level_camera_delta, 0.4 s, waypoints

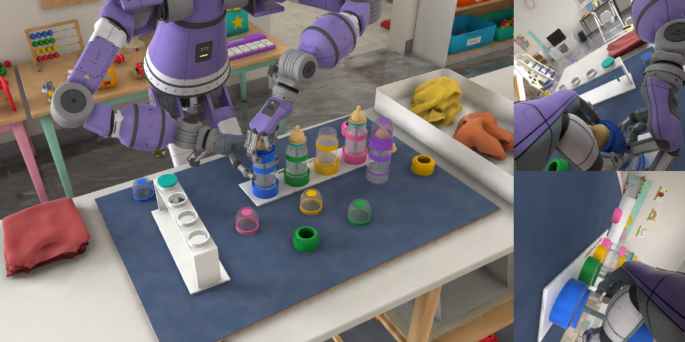R -15 767 1065, 58 28 -77, 80 0 60, 50, tips 16 15 124, 24 80 126, 5 80 126, -10 43 56. L -9 703 1056, 0 100 0, 71 0 70, 47, tips 28 -15 124, 21 -79 125, 4 -75 124, -10 -42 57. Base. Camera 841, -2 58 81, 100 4 0

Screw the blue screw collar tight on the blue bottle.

R500500500500500500485t502545485i498474493m500475492r500500501 L500500500500498500485t482452481i500525494m502521492r500500500 B500500500
